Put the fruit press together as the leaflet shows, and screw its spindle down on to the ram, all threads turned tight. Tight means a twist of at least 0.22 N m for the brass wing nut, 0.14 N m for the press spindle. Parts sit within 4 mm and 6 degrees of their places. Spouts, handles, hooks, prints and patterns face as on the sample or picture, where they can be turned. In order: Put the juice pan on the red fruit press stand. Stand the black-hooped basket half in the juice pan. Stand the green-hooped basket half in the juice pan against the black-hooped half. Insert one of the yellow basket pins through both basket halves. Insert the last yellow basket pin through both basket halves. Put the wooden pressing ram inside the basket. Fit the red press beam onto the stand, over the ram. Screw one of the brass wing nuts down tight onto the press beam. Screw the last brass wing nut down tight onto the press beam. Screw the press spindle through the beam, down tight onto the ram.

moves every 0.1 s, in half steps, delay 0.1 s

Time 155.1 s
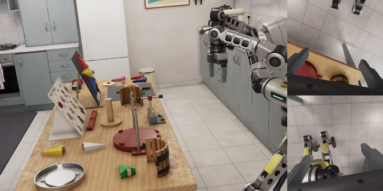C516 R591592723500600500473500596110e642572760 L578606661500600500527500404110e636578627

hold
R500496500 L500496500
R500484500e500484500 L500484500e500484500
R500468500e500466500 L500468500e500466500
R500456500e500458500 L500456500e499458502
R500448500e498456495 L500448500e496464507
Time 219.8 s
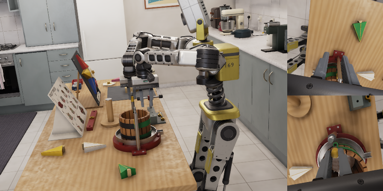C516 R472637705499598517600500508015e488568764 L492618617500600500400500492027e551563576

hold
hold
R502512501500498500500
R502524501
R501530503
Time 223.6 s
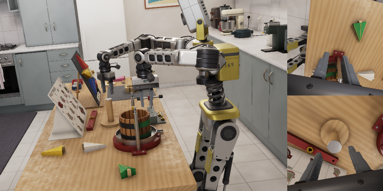C516 R434640753500600500572500430058e495575791 L492618617500600500400500492027e551563576

hold
hold
hold
R499518497
R499538497e497510494
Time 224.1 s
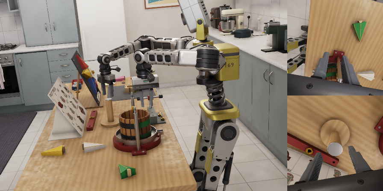C516 R434645753500600500572500430058e495577791 L492618617500600500400500492027e551563576

R498550499
R498550499
R500546500
R500536500
R500518500
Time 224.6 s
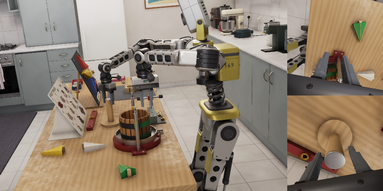C516 R434657753500600500572500430058e493582789 L492618617500600500400500492027e551563576

R500506500
R500500500
R500500500502500501460
R500498500502500501460
R501498498500500500460
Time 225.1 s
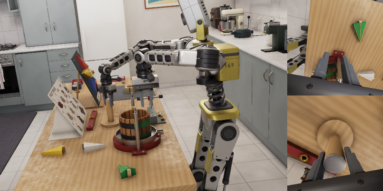C516 R434658753500600501572501430038e493583789 L492618617500600500400500492027e551563576

hold
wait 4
R499498502
hold
hold
hold
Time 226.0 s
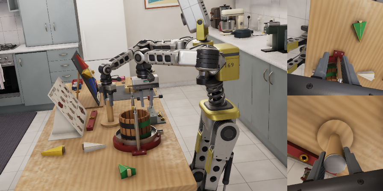C516 R434658753500600500572501430038e493583789 L492618617500600500400500492027e551563576

R500480496
R502460488500498500500
R504444463
R508436439500498500500
R511426420500496500500
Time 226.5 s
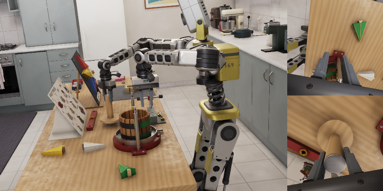C516 R434649748500600500572500431038e493579788 L492618618500600500400500492027e551563576

R514420415500492500500
R518418412500488500500
R521420411500482500500
R525420411500466500500
R533424413500450500500
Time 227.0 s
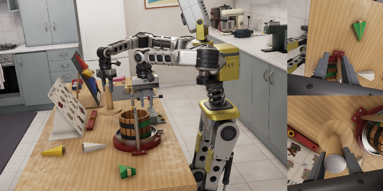C516 R440625721500600501583501445038e490567773 L492618617500600500400500492027e551563576

R543434412499442502500e499462452
R554446409498442499500
R566462411500452500500
R575476411500462500500
R581488417500470500500
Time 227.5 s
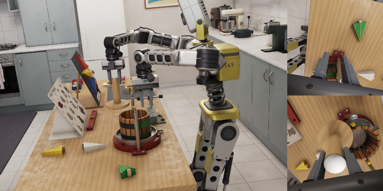C516 R456612696499600501600501490038e490560760 L492618617500600500400500492027e551563576

R585498423500474500500
R574504438500480500500
R559506454498484499500
R534514475
R515520490500496500500
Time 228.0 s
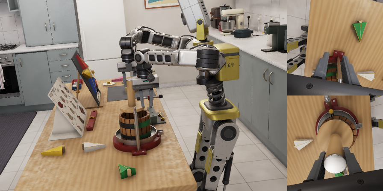C516 R473613681499600500600501508038e490558752 L492618617500600500400500492027e551563576

R505514496
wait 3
R499498502
hold
R499498502
hold
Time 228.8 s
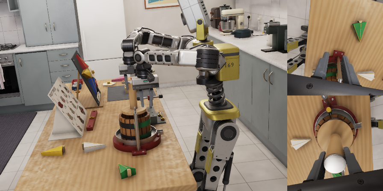C516 R474615681499600500600501509038e490560751 L492618617500600500400500492027e551563576

hold
R500500500
hold
R500502500
R500516500
R502536501498500499500
R502558501
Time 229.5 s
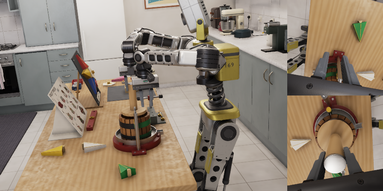C516 R474620681499600500600501509038e489562752 L492618617500600500400500492027e551563576

R500574500
R500580500e493534496
R500578500e494534494
R500568500e495532493
R500556500
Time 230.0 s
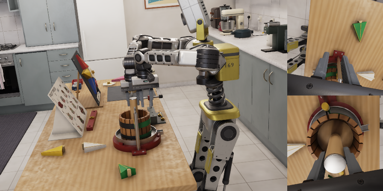C516 R474641681499600499600501509038e487572751 L492618617500600500400500492027e551563576

R500540500
R502526501
R502512501
hold
hold
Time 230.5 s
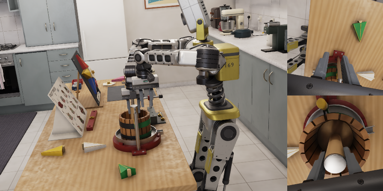C516 R474648681499600499600501509038e487575750 L492618617500600500400500492027e551563576

hold
R501498498
hold
R501498498
hold
hold
R500500500500500500516
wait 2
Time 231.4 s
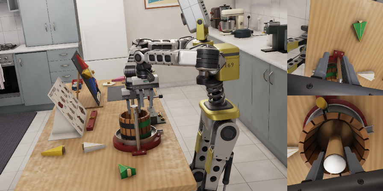C516 R474648681499600499600501509054e487575750 L492618617500600500400500492027e551563576

hold
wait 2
R500482500
R500462500
R500444504
R500438513500502500500
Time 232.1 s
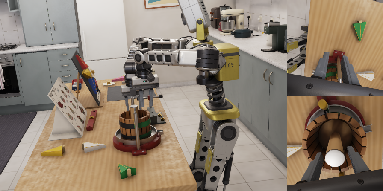C516 R475640681499600499600501509054e487571751 L492618617500600500400500492027e551563576

R497456539500506500500
R497484569501508498500
R495502597501510498500
R493506614500512500500
R493508623500512500500e526492612
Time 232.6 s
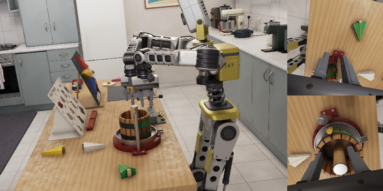C516 R473635702499600499600501501054e489568772 L492618617500600500400500492027e551563576

R493510626503512499500
R494510624501514498500
R494508624500514500500
R494508624502512501500
R494508624503512499500
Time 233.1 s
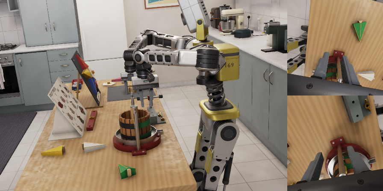C516 R472637737499600499599501488054e502569801 L492618617500600500400500492027e551563576

R493510626501514498500
R493510626501514498500e573514571
R494510624500514500500e572512560
R493508623502512501500
R494508624503512499500
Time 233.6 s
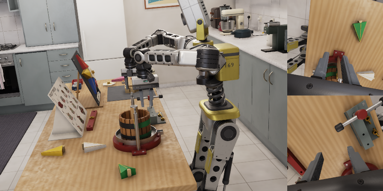C516 R470640771499600500597501476054e523574820 L492618617500600500400500492027e551563576

R494510624501514498500
R493512623500514500500
R493518619502512501500
R494544595502510501500
R497572564500506500500
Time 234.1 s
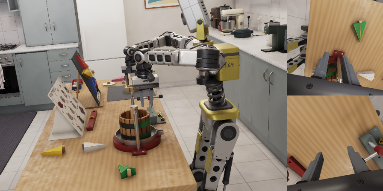C516 R469646803500600500593500464054e536579827 L492618617500600500400500492027e551563576

R498588533
R497588510502502501500e481508494
R500568500e480504491 Le498506499
R500542500
R500518500
